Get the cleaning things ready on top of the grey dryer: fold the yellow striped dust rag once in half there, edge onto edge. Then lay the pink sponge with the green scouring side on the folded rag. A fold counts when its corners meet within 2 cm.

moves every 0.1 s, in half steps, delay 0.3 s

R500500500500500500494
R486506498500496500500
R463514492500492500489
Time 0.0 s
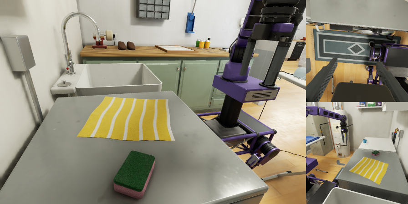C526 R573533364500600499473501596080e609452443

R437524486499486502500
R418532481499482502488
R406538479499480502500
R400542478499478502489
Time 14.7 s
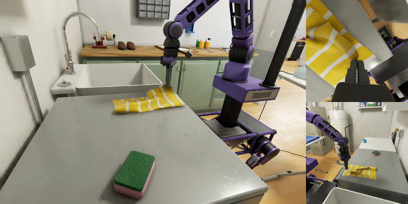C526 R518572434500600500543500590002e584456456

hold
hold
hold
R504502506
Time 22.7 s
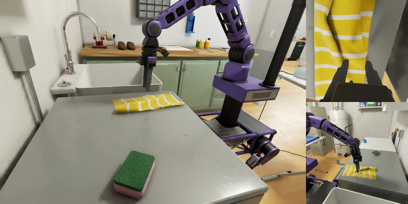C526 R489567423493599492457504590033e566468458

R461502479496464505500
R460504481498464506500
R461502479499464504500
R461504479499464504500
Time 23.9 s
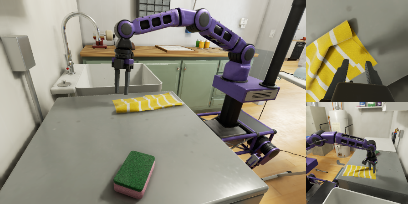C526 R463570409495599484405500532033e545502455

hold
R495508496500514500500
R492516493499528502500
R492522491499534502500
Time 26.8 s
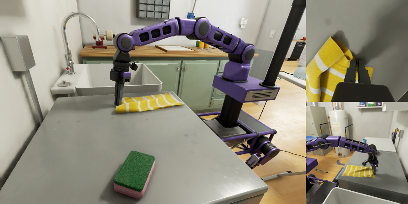C526 R462580404489598486423500564004e547502451

R494504504
R494504504500500500508
R491504508
R491504508500500500508
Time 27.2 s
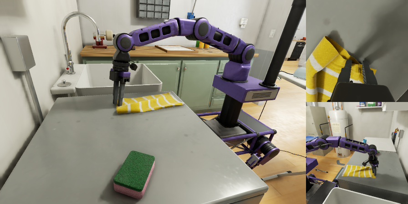C526 R461580404489598486423500564022e547503451

R491504508
R492504506
hold
R497504503
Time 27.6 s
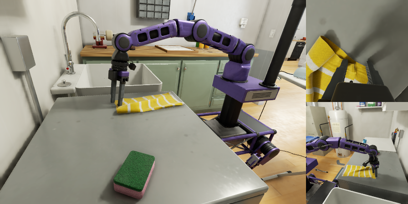C526 R460580406489598486423500564037e546505452

R499500502
R499494502
hold
hold
hold
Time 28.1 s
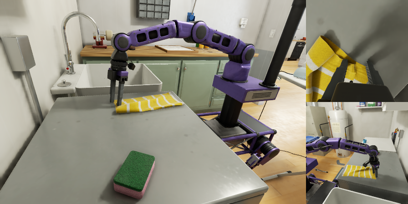C526 R459580406489598486423500564037e545506452

R503500497500500500490
R506500496500500500481
R506500494
R506500494500500500491
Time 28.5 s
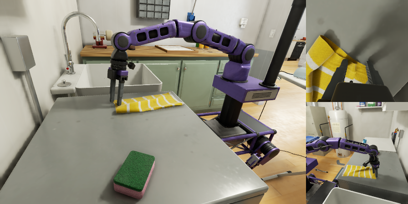C526 R459579406489598486423500564036e545506452

R506502494
R506500496500500500495
R503500497
R503500497
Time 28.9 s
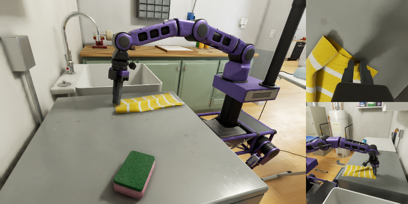C526 R461579405489598486423500564008e546504451

hold
hold
hold
R498484506500502500500
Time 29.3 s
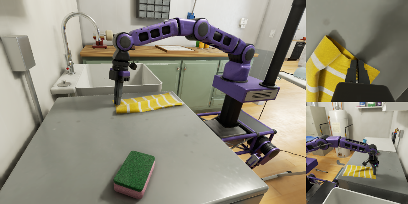C526 R461579404489598486423500564002e547503451

R495470515500506500500
R487474527500508500500
R481492534500508500500
R480512529500508500500
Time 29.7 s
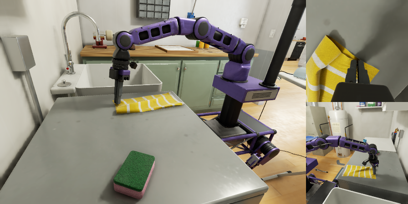C526 R461576406488598486425500566002e547501452

R484524518500506500500
R489520509500504500500
hold
hold
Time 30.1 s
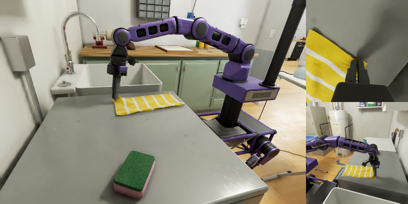C526 R457577411488598487428500570002e545504454

hold
R497502501500500500507
R496504505500500500516
R493504508
R493500508500500500506
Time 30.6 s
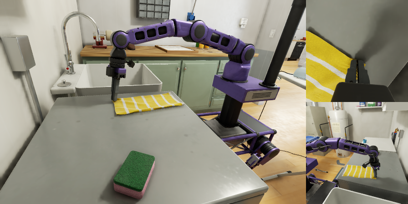C526 R456578412487598487429500570002e544506454

R494500506
R494498506500500500503
R496482501499500502500
R502466494499500502503
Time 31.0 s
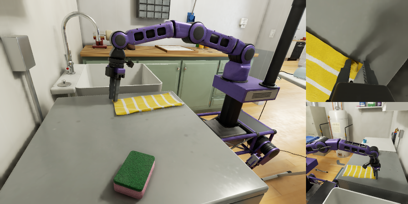C526 R455578413488598487429500570024e544508455

R505458485
R506464481503500499500
R504478487
hold
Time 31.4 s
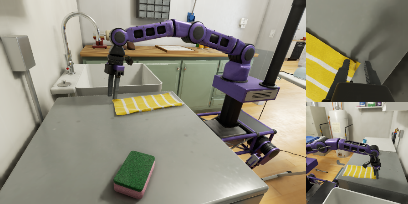C526 R455573413487598487429500570030e544506455

hold
hold
R520498509499512497500
R541496516499524496500
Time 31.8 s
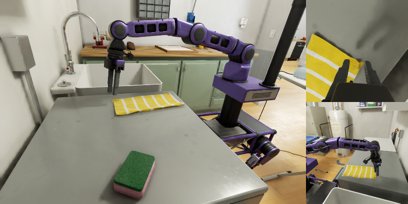C526 R455570411487598488429499570030e544508453

R554492522501530496500
R560500524502534494497
R563498527502536494500
R563498525502536494500
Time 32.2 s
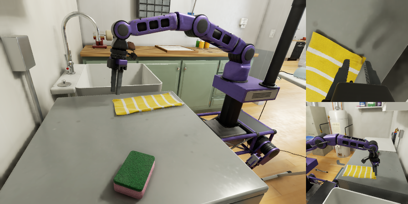C526 R461569413488599489438501578030e550492455

R563502527502536494500
R565502526500536494500
R563500525500536494500
R561500524502536494500
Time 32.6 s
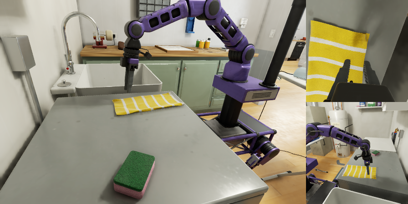C526 R474569419489599493461502592027e559477456

R563502527502536494500
R563502527502534494497
R561502524500534494500
R561502524501536492500
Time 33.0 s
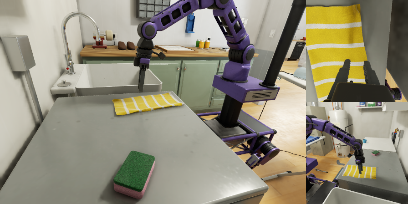C526 R488569425491600496488503599027e568467457

R563502525503536492500
R563504525502536494500
R561504524502536494500
R561504526502536494500
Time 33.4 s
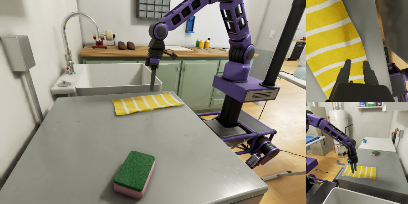C526 R502570431495600498516502599024e577460458

R558506523501528496500
R553506519499516496500
R535504514501508498500
hold
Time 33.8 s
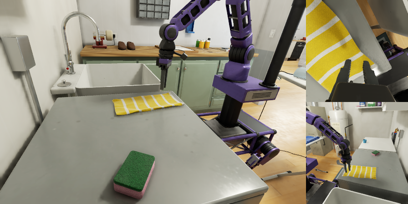C526 R515571436499600500541500591024e584454459

hold
hold
R500504500501500498497
R500522500
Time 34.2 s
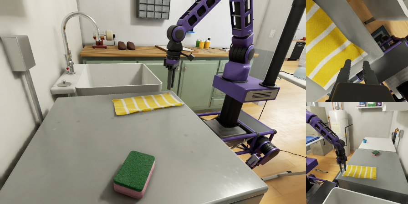C526 R521571439499600500546500589024e587453460

R497540501
R497544501
R498534499
R500518500
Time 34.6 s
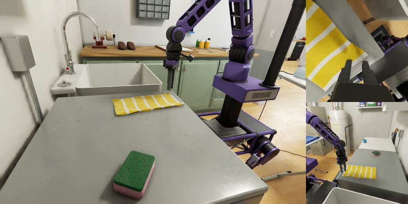C526 R521575439500600501546499589021e584455459

R500506500499500502490
R499506497500500500490
R497504495
R499504496500500500503
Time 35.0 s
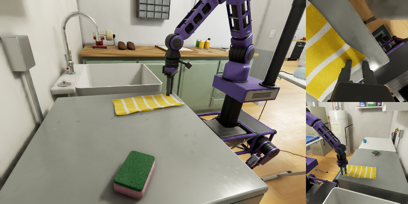C526 R521580439500600500547500589020e582456458

hold
hold
R500504500
hold
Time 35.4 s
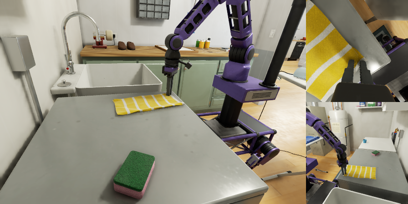C526 R521580438500600500547500588014e582457457

R501504503500500500510
R503504505
R504504506
R504504506
hold
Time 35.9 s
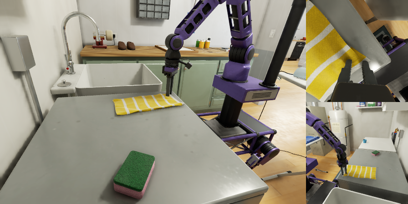C526 R521580438499600500547500588024e582456458

R501494503
R502480501501500498503
R499466497
R498460493500500500503
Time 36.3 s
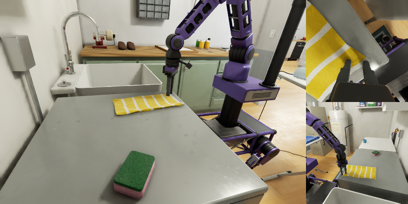C526 R521580439499600500547500588024e582456458

R496460486
R494462481
R496478486
hold
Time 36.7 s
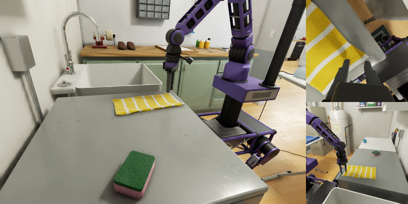C526 R521573438500600500547500588030e586453460

R500500500
hold
R499498496499498502500
R492494472497486508500
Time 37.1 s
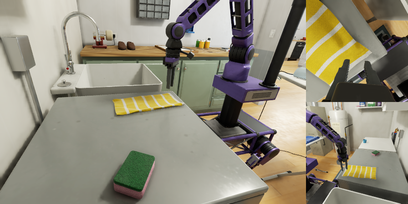C526 R520569436500600500547500588030e587453460

R486490447496474513503
R482490433494468517500
R480490428494468519507
R480492428494468519500
R481494429494466517506
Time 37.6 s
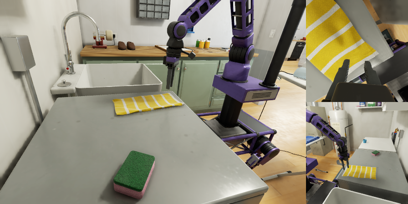C526 R518567428493600498534505594033e588453458

R481494429492466516500
R480496428492468518506
R480496428494468519500
R482496427494468519506
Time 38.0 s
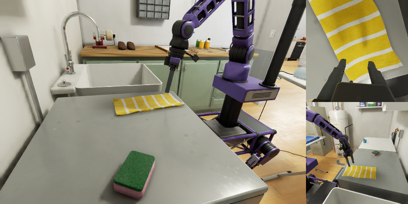C526 R514565412482598490509512599046e588454456

R481498429494468517500
R481496429494466519506
R481498429492466518500
R481498429492468518506
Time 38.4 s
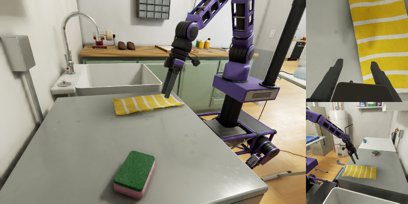C526 R511565396472594479482516597058e586456452

R480498426494468517500
R482498427494466517506
R481500429492466518500
R482500427492468518504
